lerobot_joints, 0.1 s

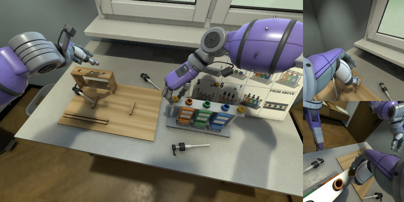R joints 109 36 -105 87 125 -58 -75, 468 -68 153, 0 -1 -100, -35 94 -1, 16, tips 13 30 124, 23 63 125, 6 60 125, -10 41 57. L joints 68 64 -52 119 29 -67 114, 563 246 243, 44 -44 -78, -71 -71 0, 34, tips 15 -22 125, 24 -71 125, 7 -71 125, -10 -40 66. Torso joints 458. Base. Head 3 54. Camera 148 4 574, 58 3 -81, 5 -100 0
{"right_j1.pos": 108.8, "right_j2.pos": 36.5, "right_j3.pos": -105.0, "right_j4.pos": 87.0, "right_j5.pos": 124.6, "right_j6.pos": -57.7, "right_j7.pos": -75.3, "right_grip.pos": 17, "right_thumb_x.pos": 13.0, "right_thumb_y.pos": 29.8, "right_thumb_z.pos": 123.8, "right_index_x.pos": 23.4, "right_index_y.pos": 62.5, "right_index_z.pos": 125.0, "right_middle_x.pos": 5.9, "right_middle_y.pos": 60.0, "right_middle_z.pos": 124.9, "right_ring_x.pos": -9.7, "right_ring_y.pos": 41.4, "right_ring_z.pos": 57.1, "left_j1.pos": 68.3, "left_j2.pos": 63.6, "left_j3.pos": -51.9, "left_j4.pos": 119.1, "left_j5.pos": 29.1, "left_j6.pos": -66.6, "left_j7.pos": 113.8, "left_grip.pos": 35, "left_thumb_x.pos": 15.2, "left_thumb_y.pos": -22.4, "left_thumb_z.pos": 124.6, "left_index_x.pos": 23.6, "left_index_y.pos": -71.1, "left_index_z.pos": 125.4, "left_middle_x.pos": 6.5, "left_middle_y.pos": -71.4, "left_middle_z.pos": 124.8, "left_ring_x.pos": -9.9, "left_ring_y.pos": -40.3, "left_ring_z.pos": 65.6, "t1.pos": 457.7, "forward.pos": 0.0, "left.pos": 0.0, "turn_left.pos": 0.0, "pan.pos": 2.9, "tilt.pos": 54.3}

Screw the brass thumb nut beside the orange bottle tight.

{"right_j1.pos": 113.9, "right_j2.pos": 42.2, "right_j3.pos": -112.7, "right_j4.pos": 99.1, "right_j5.pos": 115.7, "right_j6.pos": -38.7, "right_j7.pos": -47.9, "right_grip.pos": 2, "right_thumb_x.pos": 17.6, "right_thumb_y.pos": 43.0, "right_thumb_z.pos": 120.0, "right_index_x.pos": 22.5, "right_index_y.pos": 57.0, "right_index_z.pos": 123.1, "right_middle_x.pos": 5.8, "right_middle_y.pos": 54.3, "right_middle_z.pos": 122.3, "right_ring_x.pos": -9.7, "right_ring_y.pos": 41.9, "right_ring_z.pos": 56.5, "left_j1.pos": 68.3, "left_j2.pos": 63.6, "left_j3.pos": -51.9, "left_j4.pos": 119.2, "left_j5.pos": 29.1, "left_j6.pos": -66.7, "left_j7.pos": 113.8, "left_grip.pos": 36, "left_thumb_x.pos": 15.2, "left_thumb_y.pos": -22.0, "left_thumb_z.pos": 124.7, "left_index_x.pos": 23.6, "left_index_y.pos": -71.5, "left_index_z.pos": 125.5, "left_middle_x.pos": 6.5, "left_middle_y.pos": -71.4, "left_middle_z.pos": 124.8, "left_ring_x.pos": -9.9, "left_ring_y.pos": -40.4, "left_ring_z.pos": 65.3, "t1.pos": 457.7, "forward.pos": -0.1, "left.pos": -0.1, "turn_left.pos": 0.0, "pan.pos": 2.8, "tilt.pos": 54.2}
